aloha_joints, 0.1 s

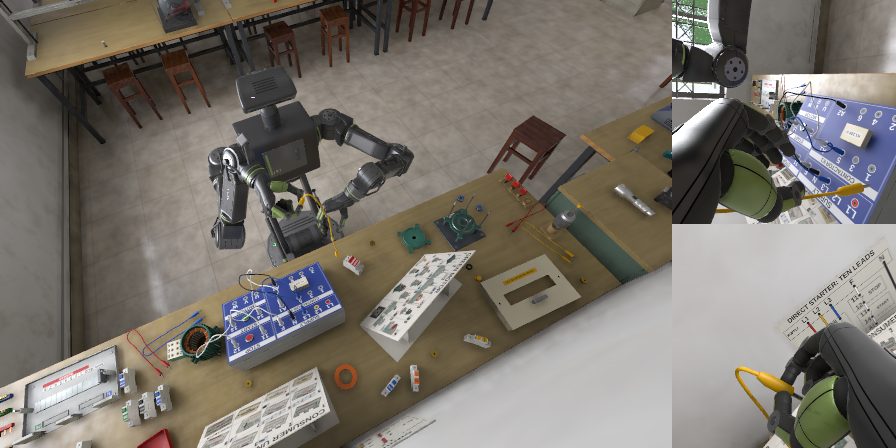R joints 87 14 -23 108 32 -101 110, 522 -61 1404, 55 80 -24, 82 -57 0, 0, tips 18 36 106, 19 56 108, 6 45 63, -10 43 56, -22 42 50. L joints 83 32 -53 97 108 -78 -72, 470 23 1145, 47 -35 -81, 59 81 -1, 25, tips 15 -26 124, 21 -67 125, 4 -67 125, -12 -67 122, -27 -69 109. Torso joints 412. Base. Camera 943 -154 2018, -47 19 -86, 44 90 -4
[1.453, 0.563, -0.922, 1.698, 1.886, -1.354, -1.249, 0.26, 0.015, -0.026, 0.124, 0.021, -0.067, 0.125, 0.004, -0.067, 0.125, -0.012, -0.067, 0.122, -0.027, -0.069, 0.109, 1.521, 0.239, -0.408, 1.881, 0.562, -1.759, 1.919, 0.00, 0.018, 0.036, 0.106, 0.019, 0.056, 0.108, 0.006, 0.045, 0.063, -0.010, 0.043, 0.056, -0.022, 0.042, 0.050, 0.412, 0.000, 0.000, 0.000]

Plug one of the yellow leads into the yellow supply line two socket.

[1.453, 0.566, -0.921, 1.703, 1.886, -1.353, -1.246, 0.27, 0.015, -0.026, 0.124, 0.021, -0.067, 0.125, 0.004, -0.068, 0.125, -0.012, -0.067, 0.122, -0.027, -0.069, 0.109, 1.523, 0.238, -0.408, 1.884, 0.561, -1.761, 1.920, 0.00, 0.019, 0.046, 0.101, 0.021, 0.045, 0.101, 0.006, 0.045, 0.063, -0.010, 0.042, 0.056, -0.021, 0.041, 0.051, 0.412, 0.000, 0.000, 0.000]
